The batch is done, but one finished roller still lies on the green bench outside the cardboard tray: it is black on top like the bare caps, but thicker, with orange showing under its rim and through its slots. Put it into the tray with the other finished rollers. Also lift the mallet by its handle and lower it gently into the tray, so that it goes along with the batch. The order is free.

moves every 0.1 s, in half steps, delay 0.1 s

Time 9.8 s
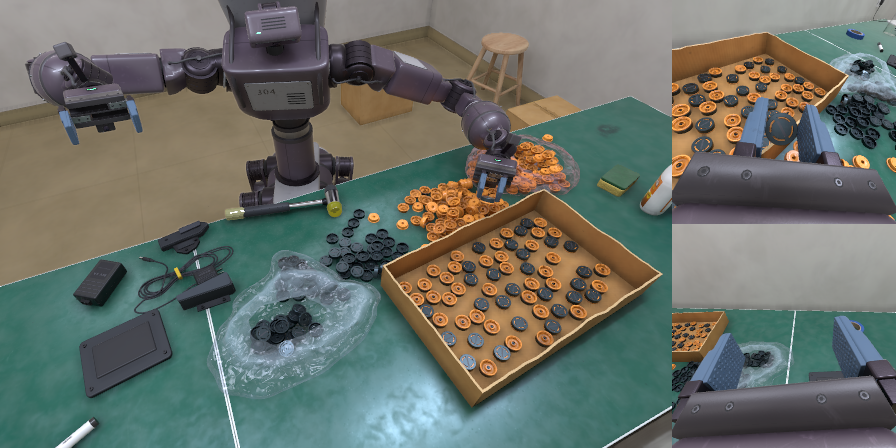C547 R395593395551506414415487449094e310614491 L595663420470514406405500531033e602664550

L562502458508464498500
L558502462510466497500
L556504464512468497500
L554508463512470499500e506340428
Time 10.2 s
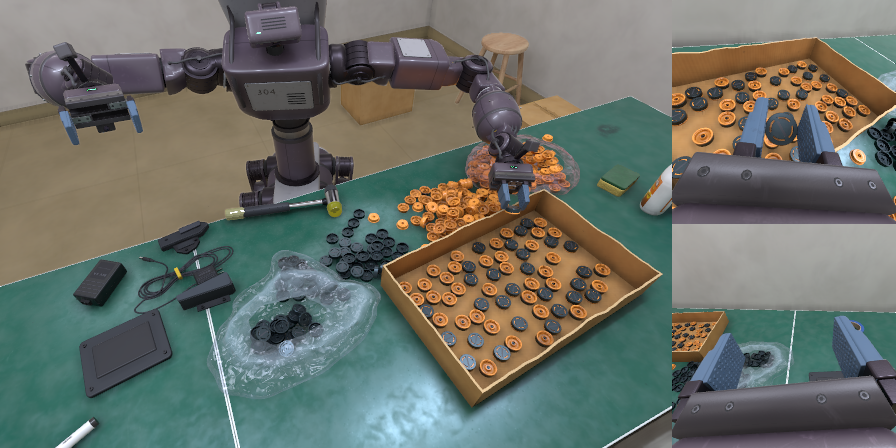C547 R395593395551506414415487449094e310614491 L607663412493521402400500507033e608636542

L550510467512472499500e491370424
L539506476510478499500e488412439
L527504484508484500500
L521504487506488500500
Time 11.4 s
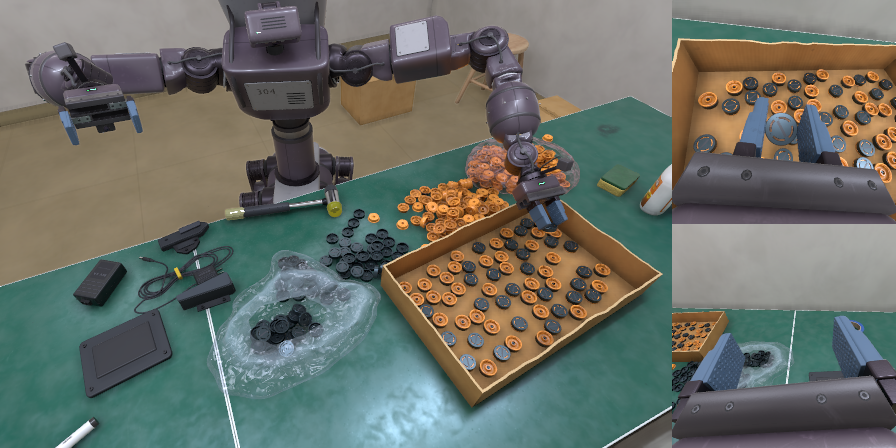C547 R395593395551506414415487449094e310614491 L625668400526538411404500472033e605616520

L537520478514476505500
L541526475516474507500
L542530473518472507500
L543540475519470509500
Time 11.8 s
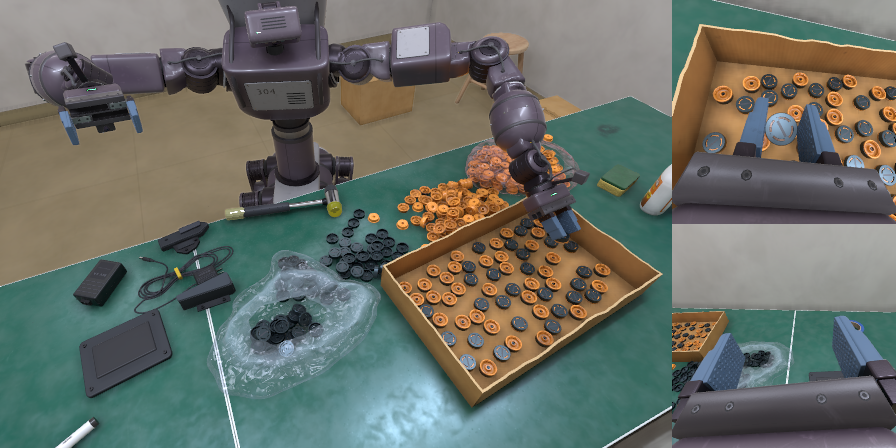C547 R395593395551506414415487449094e310614491 L634673395539549422411500455033e603622511

L541544475519468511500
L535548480519468513500
L527546484517472513500
L517536491513478509500
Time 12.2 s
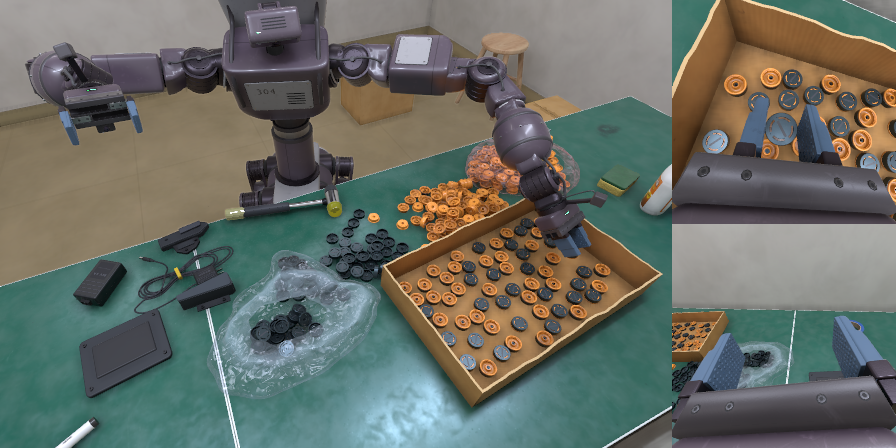C547 R395593395551506414415487449094e310614491 L641683390549562439422500437033e600630499

L510518497
hold
hold
hold
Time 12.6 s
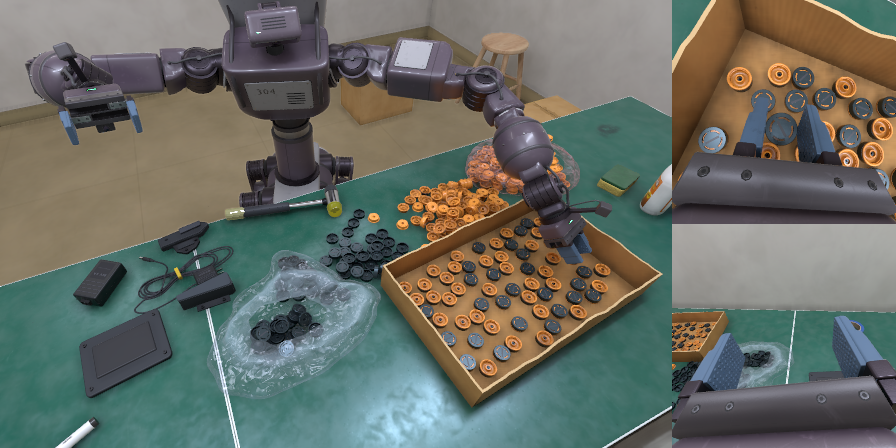C547 R395593395551506414415487449094e310614491 L642685390551564443426501433033e599632497

R500502498
hold
hold
L500520496
L502542494
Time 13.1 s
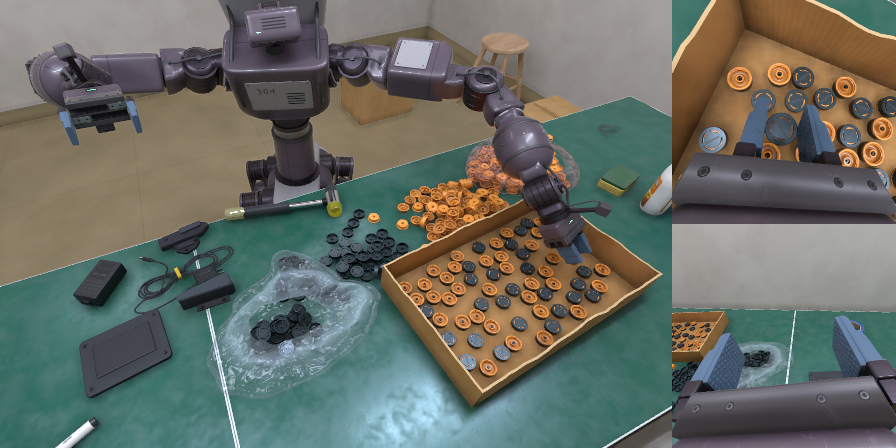C547 R395593395551506414415487449094e310614491 L642685390551564443426501433033e599633497

L502550494
L504538496
L502528500
L500522502500500500510
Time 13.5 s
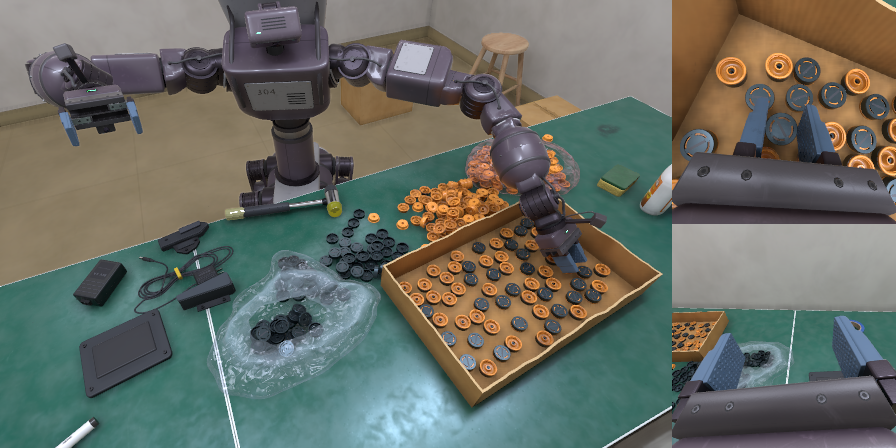C547 R395593395551506414415487449094e310614491 L643694388551564443426501433033e597638494

L500514500500500500507
hold
hold
hold
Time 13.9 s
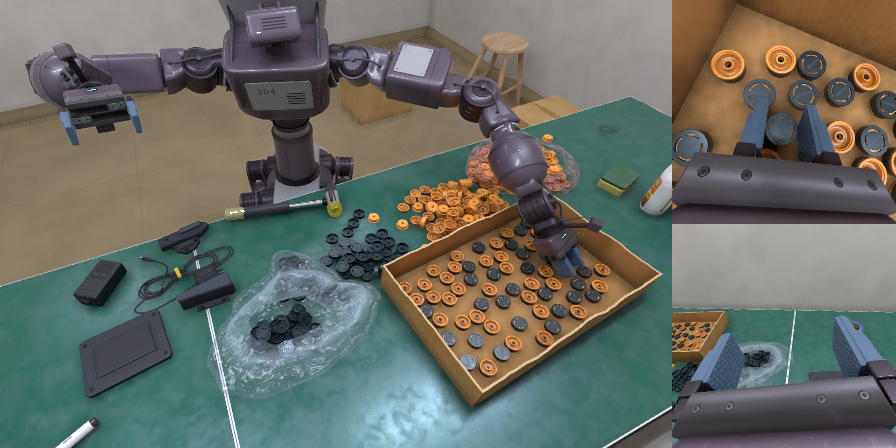C547 R395593395551506414415487449094e310614491 L643697388551564443426501433040e597639494

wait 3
L500500500
hold
hold
L494476500
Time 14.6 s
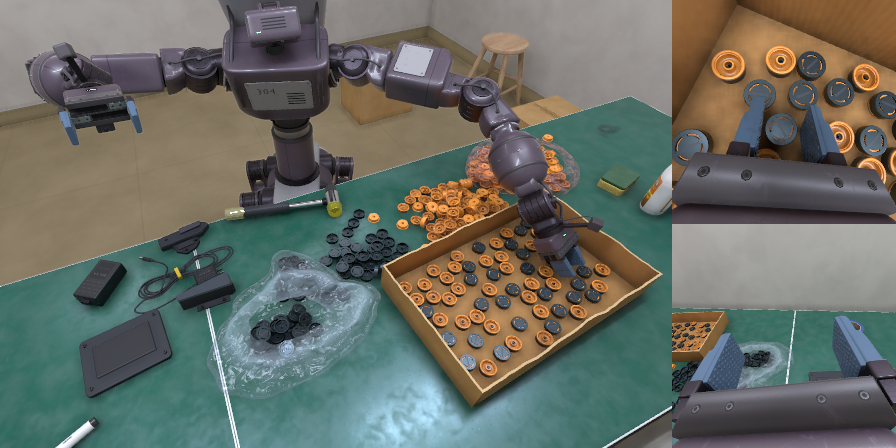C547 R395593395551506414415487449094e310614491 L643697388551564443426501433040e597639494

L484450503
L470422508500498500500
L455416515500496502500
L437418518500492502500
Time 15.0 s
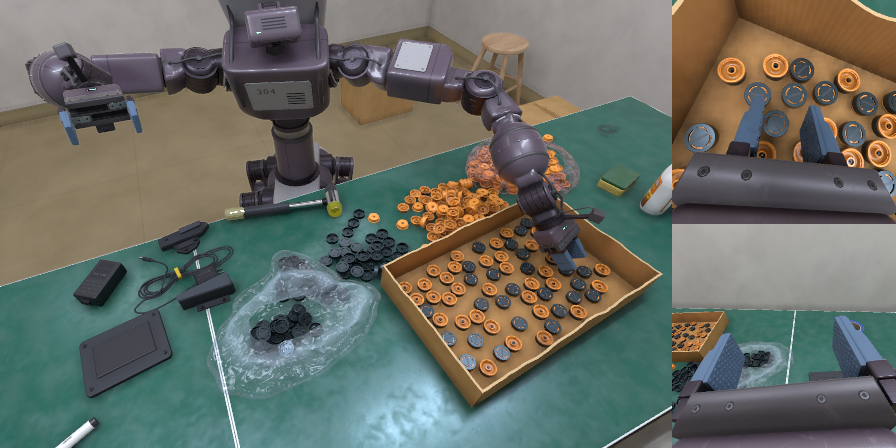C547 R395593395551506414415487449094e310614491 L640688389552564443426501433040e599634497

L421430521500490502500
L407444524500486502500
L400458528502484502500
L394472529502484502500
